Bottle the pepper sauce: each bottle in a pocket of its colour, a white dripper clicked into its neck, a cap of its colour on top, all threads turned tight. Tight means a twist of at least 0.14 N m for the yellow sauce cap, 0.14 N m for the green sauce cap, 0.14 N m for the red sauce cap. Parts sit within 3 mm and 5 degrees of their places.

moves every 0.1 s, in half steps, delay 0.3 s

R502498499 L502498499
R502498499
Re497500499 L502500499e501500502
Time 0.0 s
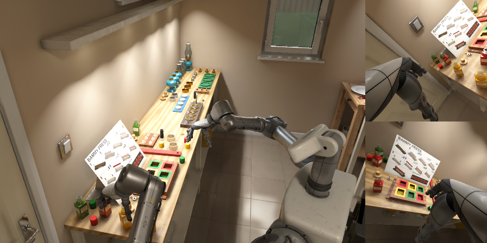C528 R526690548500600500418500557104t509490633i525612635m507613635r489613631e622677564 L447691440500600500582500443104t509510633i525388635m506387635r489387631e476684347

R503500498e502496499 Le503496501
Re502494499 Le503494498
Re503492498 Le503492498
R502500499e503490498 L503500498e505490497
Re505486497 Le507486496
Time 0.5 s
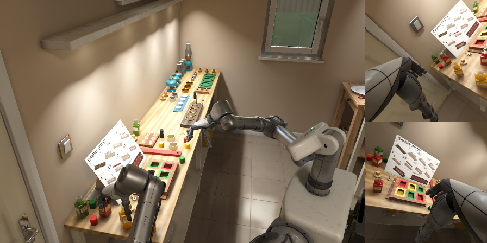C528 R526690548500600500418500557104t509490633i525612635m507613635r489613631e623676564 L447691440500600500582500443104t509510633i525388635m506387635r489387631e476683347

Re505486497 Le508484495
Re507484496 Le508482495
Re507484496 Le508484495
Re507484496 Le508484497
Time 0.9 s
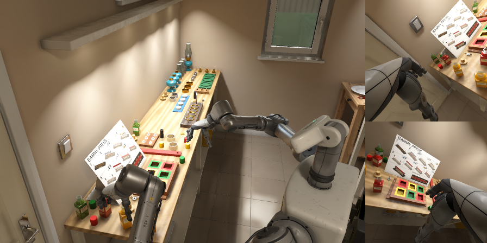C528 R526690548500600500418500557104t509490633i525612635m507613635r489613631e624674563 L447691440500600500582500443104t509510633i525388635m506387635r489387631e477681346

Re504484495 Le508484497
R502498499e504484495 Le508482497
Re504486495 L502498499e508484497
Re502488496 Le507488500
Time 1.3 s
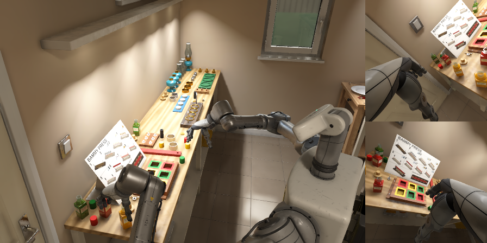C528 R526690548500600500418500557104t509490633i525612635m507613635r489613631e627669562 L448691440500600500582500443104t509510633i525388635m506387635r489387631e479675343

Re501490497 Le506490501
R502496499
Re499496498 L502496499e501494502
hold
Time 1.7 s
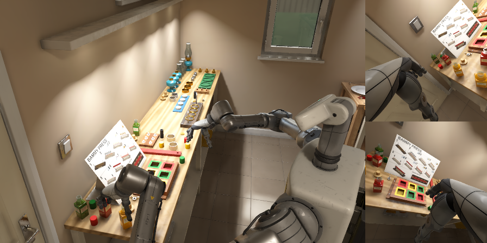C528 R526690548500600500418500557104t509490633i525612635m507613635r489613631e628666562 L448692440500600500582500443104t509510633i525388635m506387635r489387631e481672342

hold
hold
hold
hold
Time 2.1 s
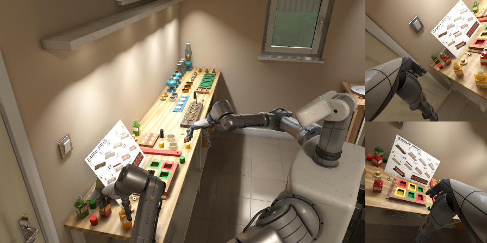C528 R526690548500600500418500557104t509490633i525612635m507613635r489613631e628665561 L447691440500600500582500443104t509510633i525388635m506387635r489387631e481671342

Lr500502500
Lr499521500
Li501500500r499555485
Lr500563458
Lr501545444
Lr502516457
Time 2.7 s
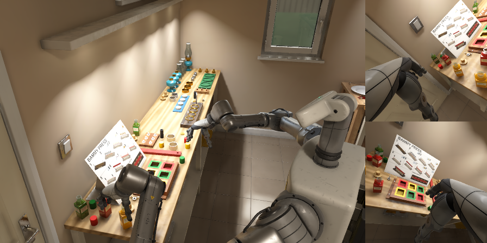C528 R526690548500600500418500557104t509490633i525612635m507613635r489613631e628665561 L447691440500600500582500443104t509510633i525388635m506387635r488400632e481672342

hold
Lr501500494
L503498501t501496501i500502501m500502500r500500498
L509500511500502500500t501493501i500506501m500505500
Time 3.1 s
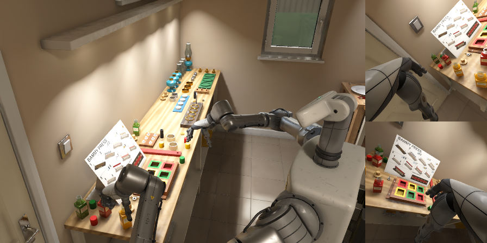C528 R526690548500600500418500557104t509490633i525612635m507613635r489613631e628665561 L447691440500600500582500443104t509510633i526388635m506387635r489457575e481671342

L517502527500504500500t502490500i500509500m500508500
L528506553500516500500t502490500i500508499m500510500
L537512576500532500500t502490500i500505498m500511500
L546524589500548500500t501495500i500505499m500511500
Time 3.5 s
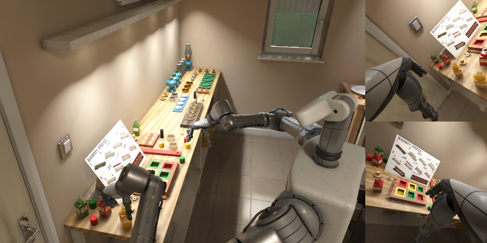C528 R526690548500600500418500557104t509490633i525612635m507613635r489613631e628665561 L449692442500600500582500442093t510503634i526395637m506392635r489457572e481672345

L548536593501558502500t501496500i500506500m500505500
L547552591503560501500t501496500i500506500m500505500
L545568587502556499500t500499500i500501500m500501500
L540584576502544499500t500487499i500506500m500507499r500500498
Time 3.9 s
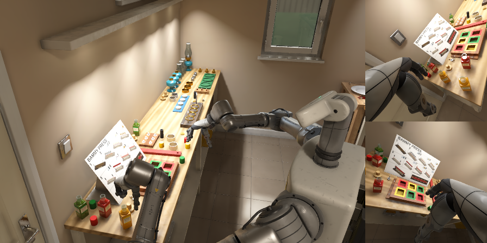C528 R526690549500600500418500557104t509490633i525612635m507613635r489613631e628665561 L458697460500600499560499420074t511494634i526403635m506405635r489457572e479675356

L534596566503530501500t500499500i500502500m500501500r500500499
L525602548503516501500t500494500i500505500m500504500
L518596529t499504500i500500501m500499500r500500501
R502498496 L509572511503502501500i500500501
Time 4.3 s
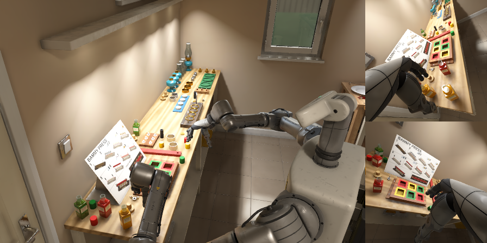C528 R526690549500600500418500557104t509490633i525612635m507613635r489613631e628665561 L465711476500600499532499405063t512487634i526407635m506409635r489457571e480680365

L504546502i500499500
L502520499
L501506497
hold
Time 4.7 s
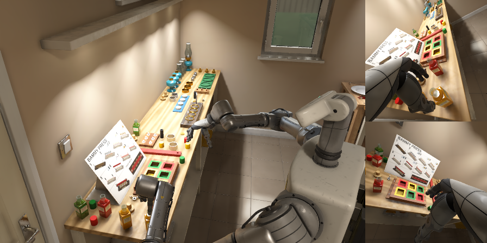C528 R526690548500600500418500557104t509490633i525612635m507613635r489613631e628665561 L468730482500600500527500404064t512489634i526408636m506409635r489457571e486691370

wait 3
L502496496
L501496494
hold
L502498496
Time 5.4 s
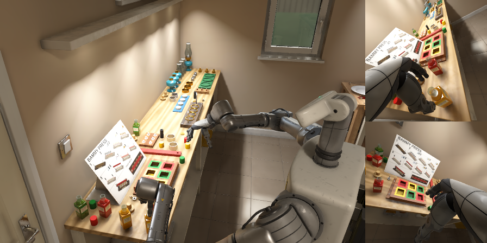C528 R526690549500600500418500557104t509490633i525612635m507613635r489613631e628665561 L468731482500600500528500404065t512490634i526408635m506409635r489457571e486692370

hold
hold
L500514500t501496500i500503500m500503500
L500532500t501494500i500505500m500505500
